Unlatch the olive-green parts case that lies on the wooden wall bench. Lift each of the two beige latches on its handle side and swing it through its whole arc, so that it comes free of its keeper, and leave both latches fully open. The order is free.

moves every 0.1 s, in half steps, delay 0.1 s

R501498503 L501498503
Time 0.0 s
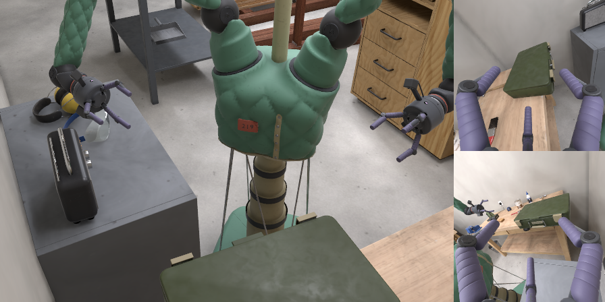C540 R433672493573510432433488426102e425596571 L597675466420520444442497581102e635580528

R506502494502496501500 L487502501502508501500
R513508480508492503500 L465510498503520502497
R525518459514486504500 L432522498508538503500
R538526439520480509496 L402534499513552502495
R546532427524476511500 L379542505519558496500
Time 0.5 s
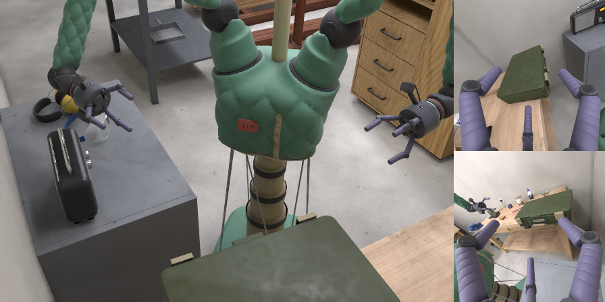C540 R436674490576514436437490423100e425596569 L591677466414520454452495588098e635582525

R552534422526476515500 L368546510523558491497
R552536422527478518500 L366548513525550481500
R552536422527480521497 L367550515523538470500
R552536422526484522500 L375552510519524457500
R552538422528486523500 L386554508516512448497
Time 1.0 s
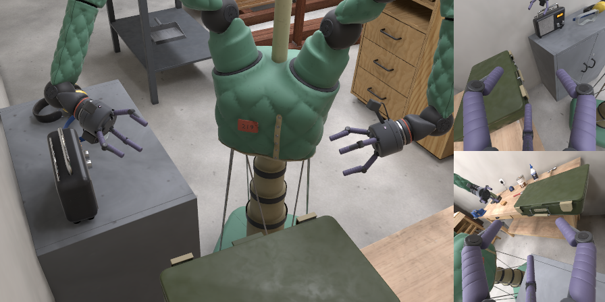C540 R445682474582532453451499413095e428599556 L565687467407534490483483597094e628587511

R551538424525490527500 L404552503510500442500
R551540424524492528496 L422550501504492440500
R550542423522496532500 L441544499497486440500
R550544423523500534500 L455542499494484441497
R548546421520506538500 L468538498490482440500
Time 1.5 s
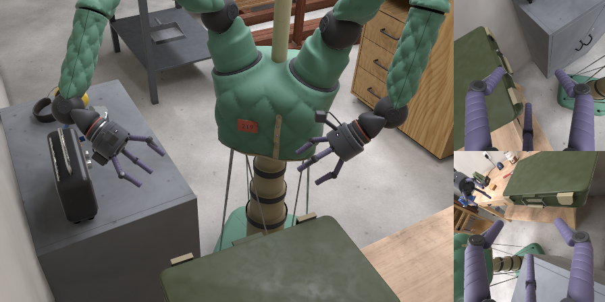C540 R455691458578553466457507410091e434601542 L548698467426567492476485596089e614581509

R545546422516510540497 L476536496487484441500
R542550422513514542500 L484534494484484441500
R537550426507518543500 L491530492483484443500
R532550435502520544500 L497528491480484443500
R526548443498522542497 L499526490476484443497e424504485
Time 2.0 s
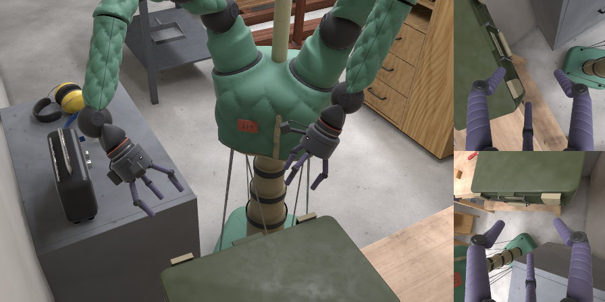C540 R463701443558575468449503414088e444602531 L543705466459589479464506593088e602576510

R521544451493522539500 L501526488474486442500
R518540459490522537500 L503524488471486442500
R513536466486520532500 L504522486471486442500
R510530471483520529500 L507522486472488445500
R507526478484518523500 L509518487473488451500
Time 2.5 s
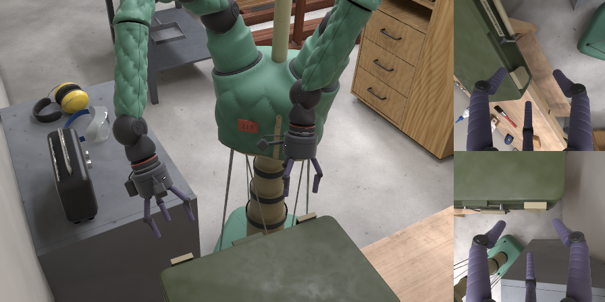C540 R467710433532585458438485423085e452601526 L543711463497592461463536586085e586578506

R506518484485514519500 L508514491476490460500
R503512492 L506508494483494472500
R502504497493504507500
hold
hold
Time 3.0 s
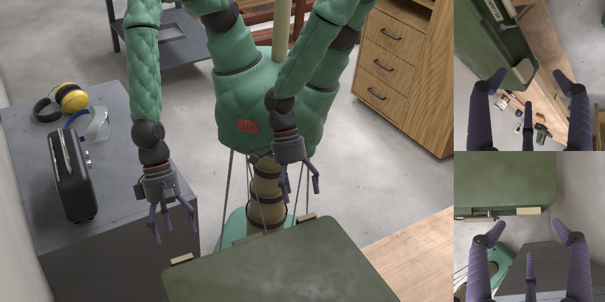C540 R468714430520584450435473429085e455601525 L544713461519584450469554578085e572584502

hold
L502498501
hold
hold
R502494504 L503496502
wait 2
R502496504
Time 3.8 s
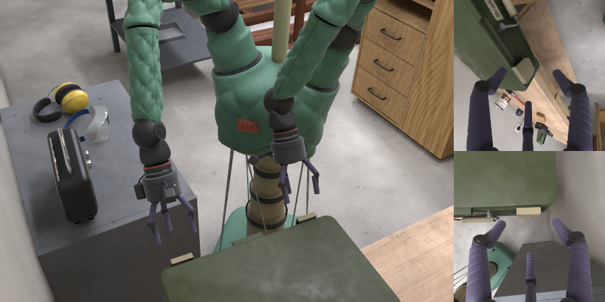C540 R468713430520584449435473429085e456601525 L545713461520584450469554578085e572584502

hold
L501498503
hold
R501500498500500500497 L502502501500500500497
R505516489 L507518490
R511536476 L511536476497500501492
R515552467 L515552467
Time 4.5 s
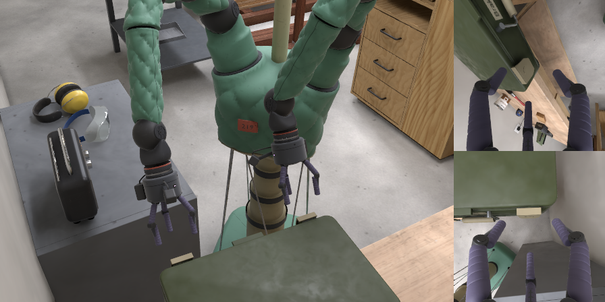C540 R468714430520584449435473429085e456602524 L545715460520584450469554578085e571585501

R517558463500502500493 L517558463498500499491
R515546471 L515546471500500500500
R509530482 L511530481
R506512492 L506514492
R503504499500500500479 L503504499500500500480
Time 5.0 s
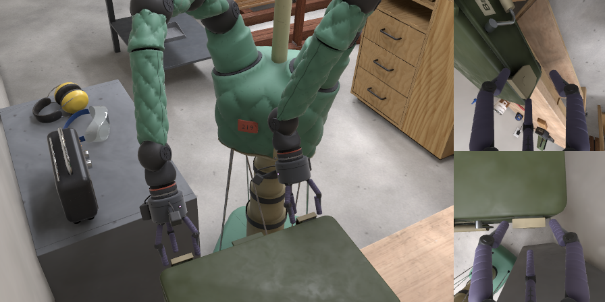C540 R471724424520584450435473429076e457611518 L548724454520584449469554578075e572593494

R502498501
R501496503 L501496503
hold
hold
hold
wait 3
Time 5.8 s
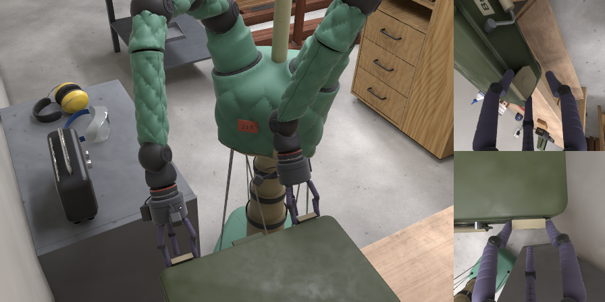C540 R471724423520584450435473429061e458612517 L548725454520584449469554578061e572594494

L501496503
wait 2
L501500506488500497500
R501496503498500499500 L500502507478500493500
R501498503492498497500 L499504509472500488500
R499500504486500496500 L499504509472500488500
R498502506481500492500 L498504511475500490500
R499504509477500492500 L496506514481500492500
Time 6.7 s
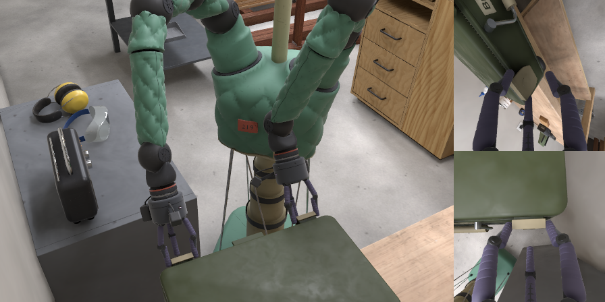C540 R471725423521582447434472430061e457612518 L547725454524576439472565570061e567598494

R498504511473500489504 L495508518486500496500
R494508516473500489500 L493512522491500496500
R493510522477500492500e506554548 L492520526
R492516526e502540533 L492524526
R491520528492500497500 L493530524
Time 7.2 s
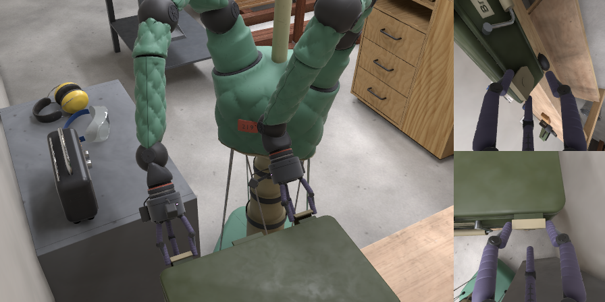C540 R470726425526571434432465435062e459622529 L546727457527568432475573563062e560604494

R490526525 L495532518
R492530523 L496532514
R495532518 L498532511
R496532514 L500524507
R498532511 L499516504
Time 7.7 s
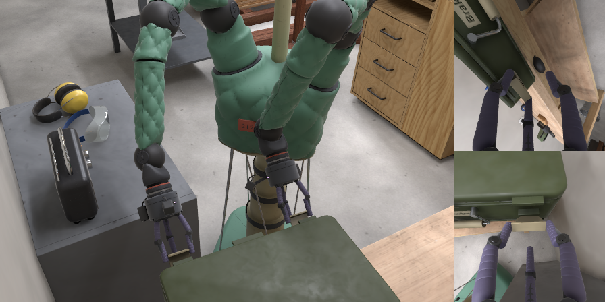C540 R468731429527568431432463437062e459627533 L545734460527567431475574563062e557610492

R498524506
R501516503
hold
L501504503
hold
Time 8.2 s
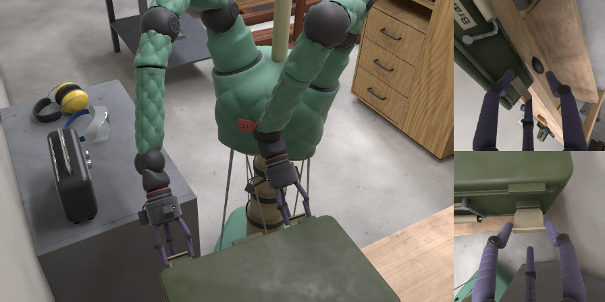C540 R468735431527568432432463437062e459631533 L545735461527567431475574562061e556612492

hold
hold
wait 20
R502498501500500500522 L501500503502500501522
R501496503 L501498503
hold
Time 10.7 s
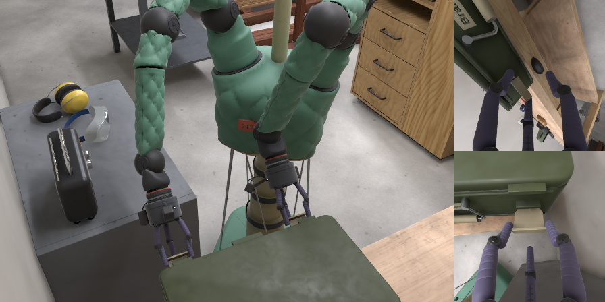C540 R468736431527568432432464437062e459631533 L545736461527568431475574563061e556612492

hold
hold
R501496503 L501494503
R500490507 L500490507
R497480515500500500503 L497482515500500500503
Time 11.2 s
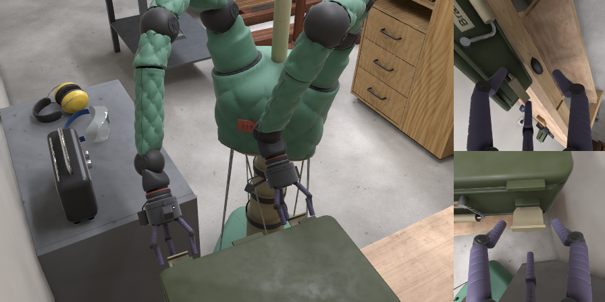C540 R468736431527568432432464437084e459631533 L545736461527568432475573563084e556612492

R488458535 L488458535
R479432556500500500510 L479432556500500500511
R474412571 L474412571
R472400578500500500509 L472402578500500500509
R474400574 L474402571
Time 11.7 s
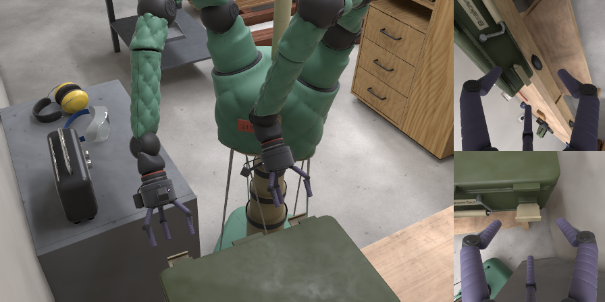C540 R464725439527568432432464437099e458622539 L541725469527568432475573563099e553603499

R478404565 L476406564
R482418553 L483418551
R488434540 L488434540
R492456526 L493456524
hold
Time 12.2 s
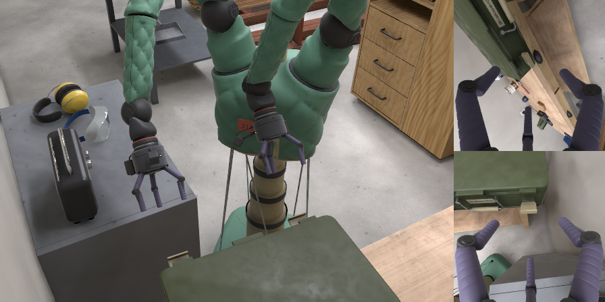C540 R460709450527568432431464437102e456606551 L537709480526568432475573563102e551587513

L499490504
hold
hold
hold
hold
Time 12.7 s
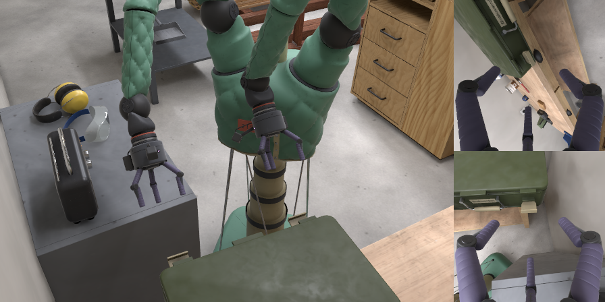C540 R460708451527568432432464437102e456604553 L536708481527568432475573564102e551585516

hold
hold
R504496501
hold
hold
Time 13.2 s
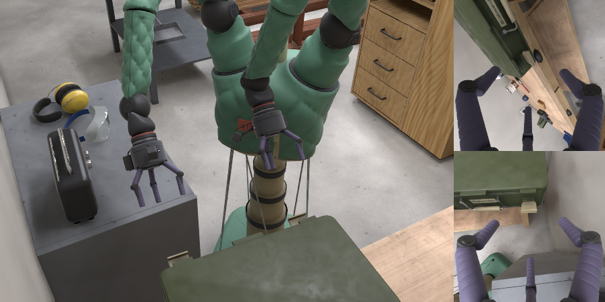C540 R460708451527568432432464437102e456604553 L536708481527568432475573564102e551585516

done
